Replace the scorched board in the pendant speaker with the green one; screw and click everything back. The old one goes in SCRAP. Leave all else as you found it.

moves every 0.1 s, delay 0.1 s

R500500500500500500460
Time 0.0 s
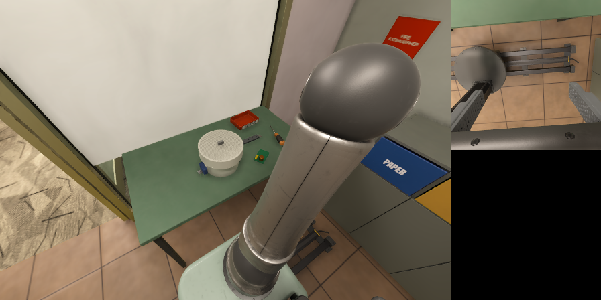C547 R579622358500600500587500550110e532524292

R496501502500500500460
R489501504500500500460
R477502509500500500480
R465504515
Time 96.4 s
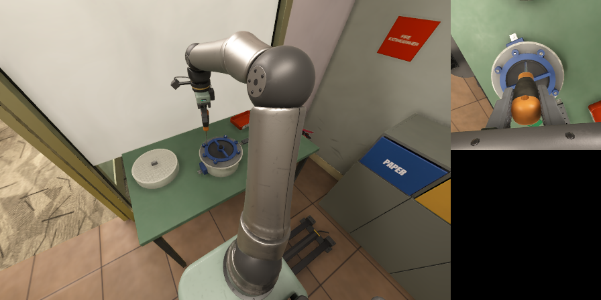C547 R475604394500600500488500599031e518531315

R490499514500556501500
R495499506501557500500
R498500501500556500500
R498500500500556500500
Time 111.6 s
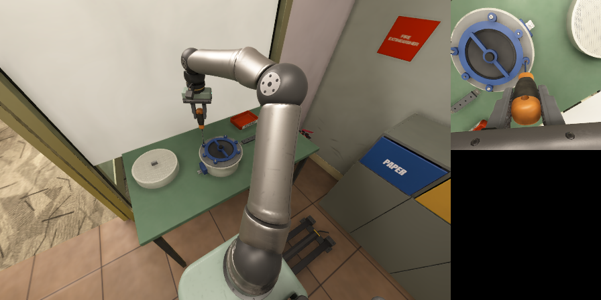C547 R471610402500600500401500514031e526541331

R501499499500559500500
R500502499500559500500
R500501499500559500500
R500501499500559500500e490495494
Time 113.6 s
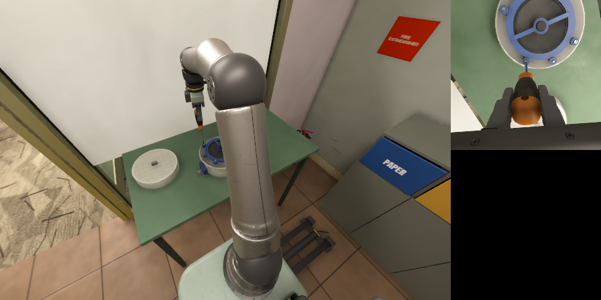C547 R470610402500600500500500400031e501534319

R500502500500465500500e508500503
R500502499500444500500
R501502499500440500500
R501502499500440500500
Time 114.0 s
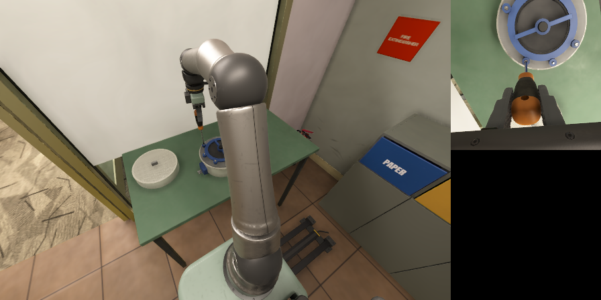C547 R470610401500600500537500407031e504534319

R501502500500440500500
R501502500500439500500
R501502500500439500500e513502505
R501502500500440500500
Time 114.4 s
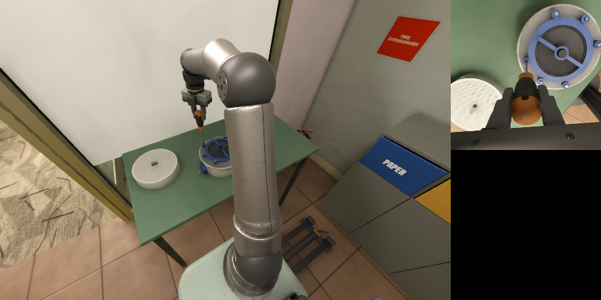C547 R470610401500600500598500481031e509534321

R501502500500440500500
R501502500500440500500
R501502501500439500500
R501502501500439500500
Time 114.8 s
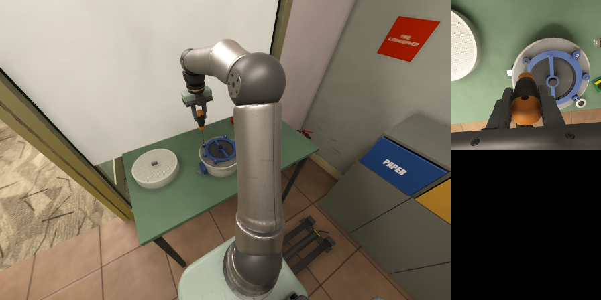C547 R471610401501600500583500556031e512535322

R501502501500440500500e514504507
R501502501500440500500
R501503502500439501500
R500503502500439500500
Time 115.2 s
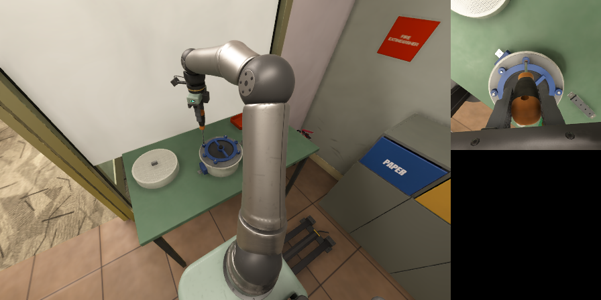C547 R471610401500600500508500600031e517536325

R499503502500440500500
R499503501500440500500
R500503501500439501500e517510511
R499503501500439501500
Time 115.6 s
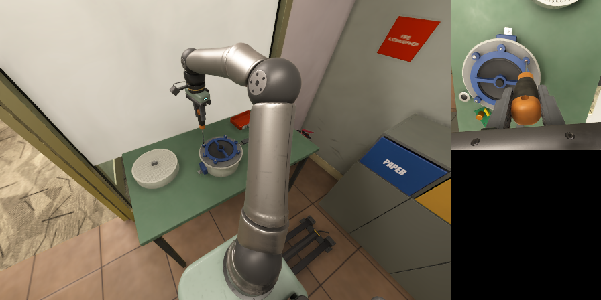C547 R471610402501600500427500569031e522539328

R499503501500444501500
R499502501500465500500
R500503501500487500500
hold
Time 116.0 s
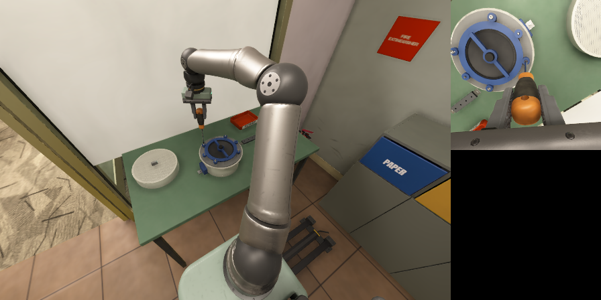C547 R471610402501600500400501500031e527542332

hold
R501496500500524501500
R501492500500548501500
R500493499500557500500
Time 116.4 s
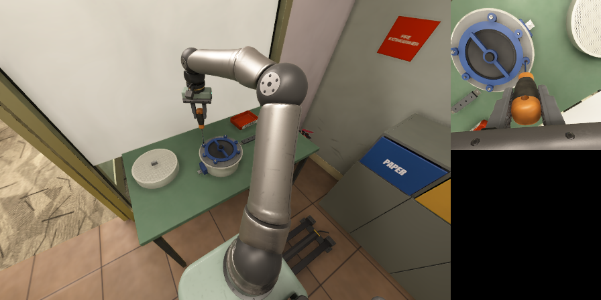C547 R471610402500600500401500515031e526541331

R501499500500559500500
R501502499500559500500e490494493
R501501498500559500500
R500501499500559500500
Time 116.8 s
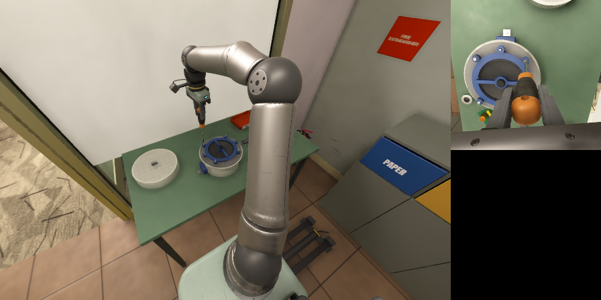C547 R471608402500600500448500586031e521537327

R499501499500559500500
R500501499500559500500
R500500499500559500500
R499500499500558500500
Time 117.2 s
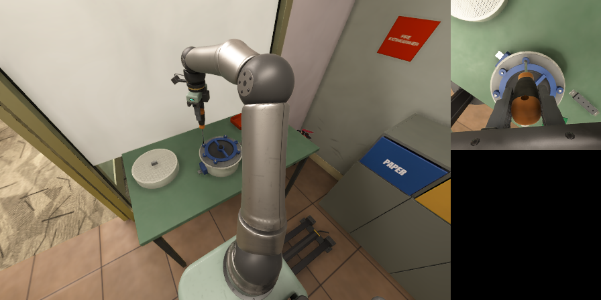C547 R471609401500600500535500594031e515535323

R499499499500558500500
R499499500500559500500e493498497
R499500500500559500500
R499501500500559501500
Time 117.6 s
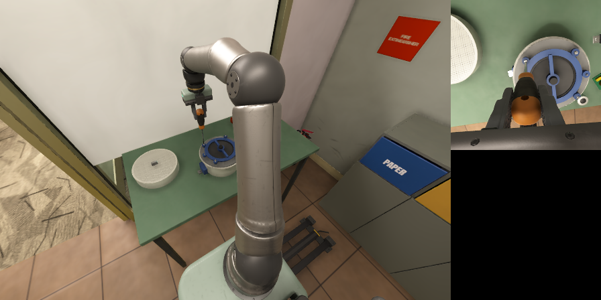C547 R470609401500600500598499521031e510534321

R498500500500559501500
R499499501500559500500
R499500501500559500500
R499499501500559500500
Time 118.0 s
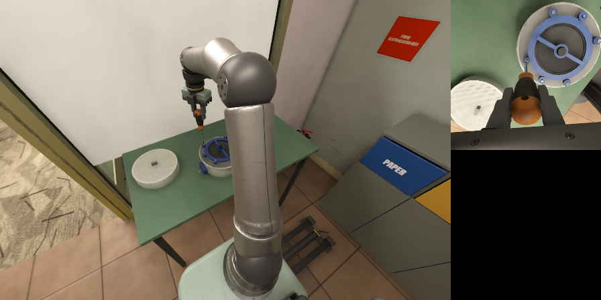C547 R470609401500600500584500445031e506534320

R500500501500559500500
R500503501500559500500
R500506501500550500500e496501500
R500504500500509500500
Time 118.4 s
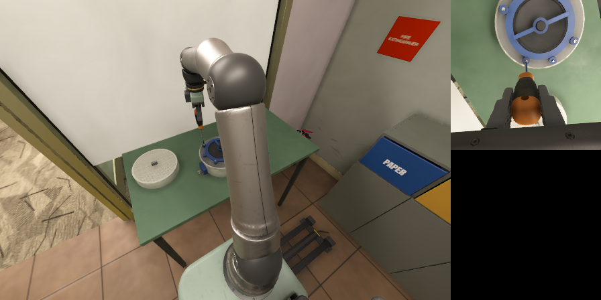C547 R470610401500600500509500400031e502534319

R500502499500465500500
R500502499500444500500
R501502499500440500500
R501502500500440500500
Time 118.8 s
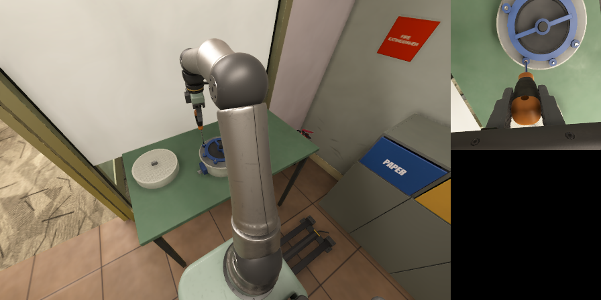C547 R470610401500600500547500412031e505534319

R501502500500440500500
R501502500500439500500
R501502500500439500500e513501504
R501502500500440500500
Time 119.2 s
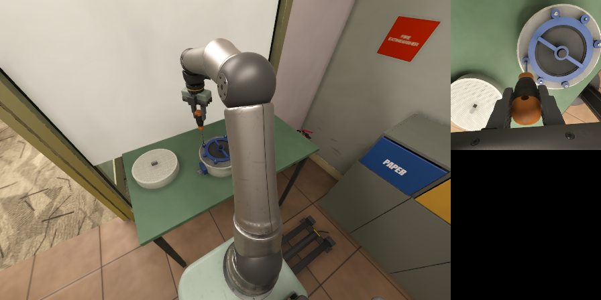C547 R470610401500600500598500481031e509534321

R501502500500440500500
R501502500501439500500
R501503501500439500500
R501503502500440500500
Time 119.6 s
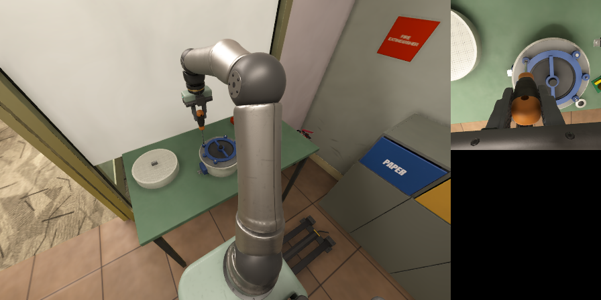C547 R471610401500600500583499556031e512534322

R501503501500440500500e514505507
R501503501500439500500
R501503502500439500500
R500503502500440500500
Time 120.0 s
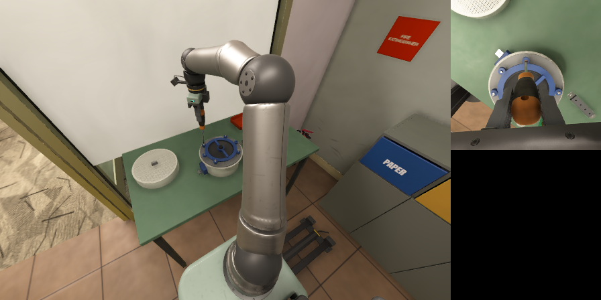C547 R471610401500600500496500600031e518537326

R500503501500440500500
R499503501500440500500e516508510
R499503501500439500500
R500503502499439501500
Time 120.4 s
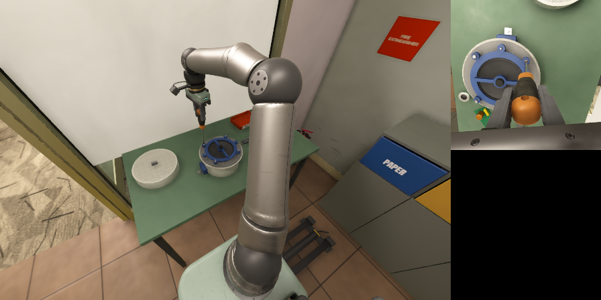C547 R471610402501600500420500560031e524540330

R500503501499444501500
R500503501500465501500
R500503500500487500500
hold
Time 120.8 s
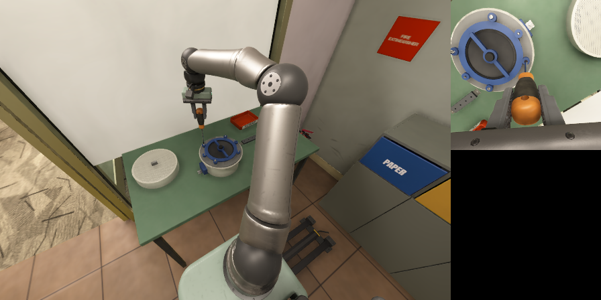C547 R471610402500600500400500500031e527542332

hold
R501496500500524501500
R501492500500549501500
R500493499500557500500
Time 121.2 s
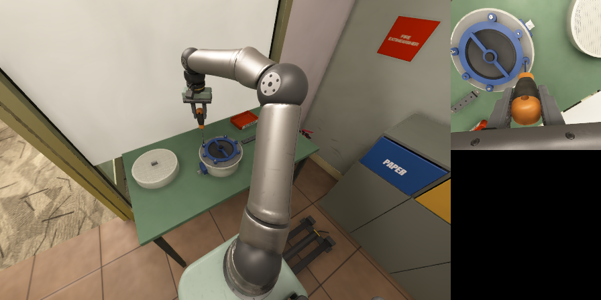C547 R471610402500600500401500514031e526541331

R501499499500558500500
R501502499500559500500e490494493
R501501499500559500500
R500501499500558500500
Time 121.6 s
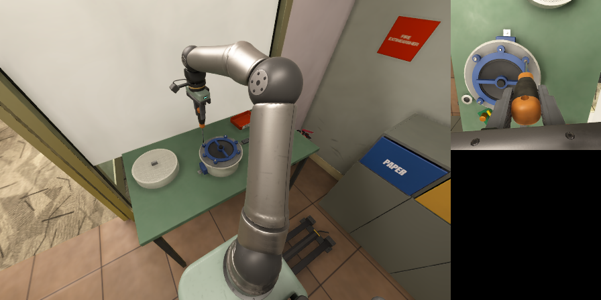C547 R471608402500600500449500586031e521537327

R499501498500559500500
R499501499500559500500
R499500499500559500500
R499500499500559500500
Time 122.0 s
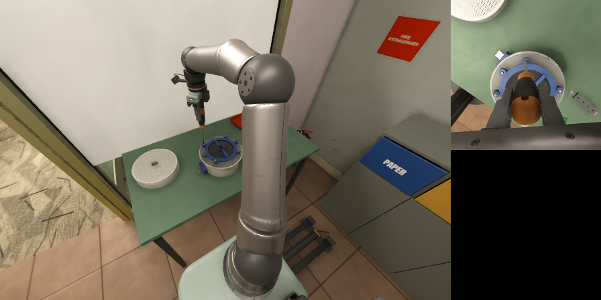C547 R471609401500600501545500589031e514535323

R499499499500558500500
R499500500500558500500e493499497
R499500500500559501500
R499500500500559501500
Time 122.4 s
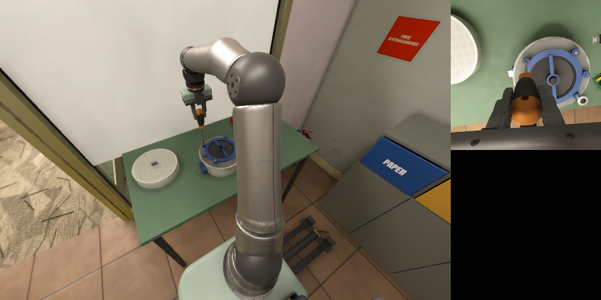C547 R470609401500600500598499521031e510534321

R499499500500559500500
R499500501500559500500
R499500501500559500500
R499499501500559500500
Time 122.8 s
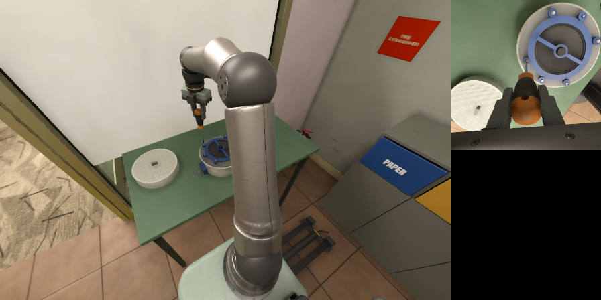C547 R470609401500600500584500445031e507534320

R500500501500559500500
R500503501500559501500
R500506501500550501500e496500500
R500504500500509500500
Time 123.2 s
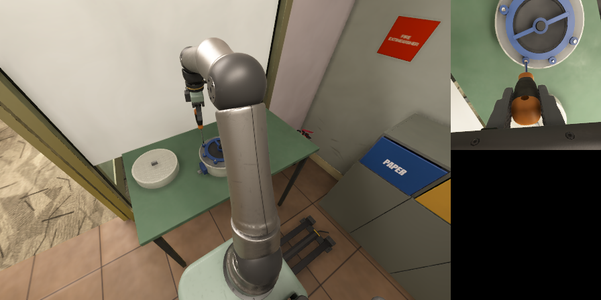C547 R470609401500600500510500400031e502534319

R500502500500465500500
R500502499500444500500
R500502499500440500500
R501502499500440500500
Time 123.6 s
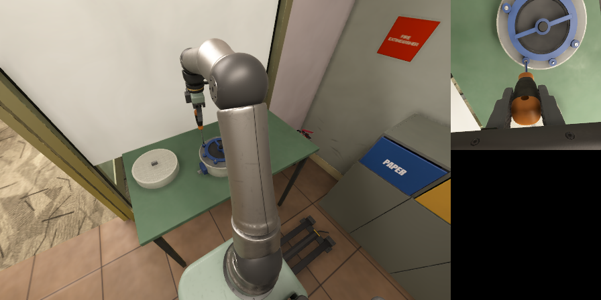C547 R470610401500600500537500407031e504534319

R501502500500440500500
R501502500500440500500e512501505
R501502500500439500500
R501503500500439500500
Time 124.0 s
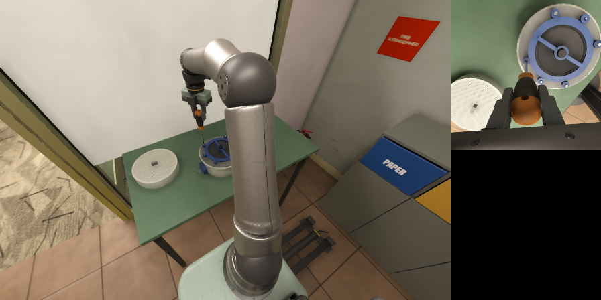C547 R470610401500600500598500481031e509534321

R501503500501440500500
R501503501500440500500
R501503501500439500500
R501503501500439500500e515504506
